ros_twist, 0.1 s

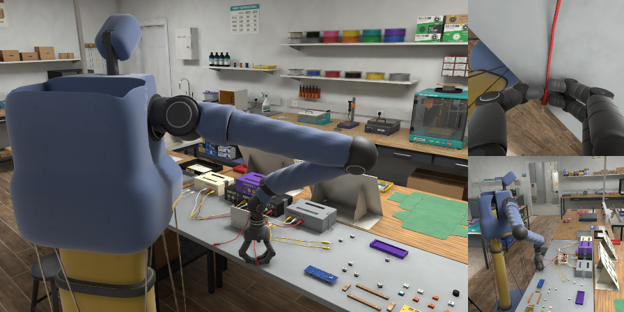R 263 -457 1, 0 -1 -100, 30 -96 1, 6, tips 0 -16 158, 15 11 160, -15 14 160. Base. Camera -1071 -642 890, 93 19 -30, 20 -98 -1

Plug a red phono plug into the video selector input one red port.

twist: {linear: {x: 0.000, y: 0.000, z: 0.000}, angular: {x: 0.00, y: 0.00, z: 0.00}}
gripper: {position: 0.006}
thumb: {thumb_x: 0.000, thumb_y: 0.000, thumb_z: 0.000}
index: {index_x: 0.000, index_y: 0.000, index_z: 0.000}
middle: {middle_x: 0.000, middle_y: 0.000, middle_z: 0.000}
cmd_vel: {linear: {x: 0.000, y: 0.000}, angular: {z: 0.00}}
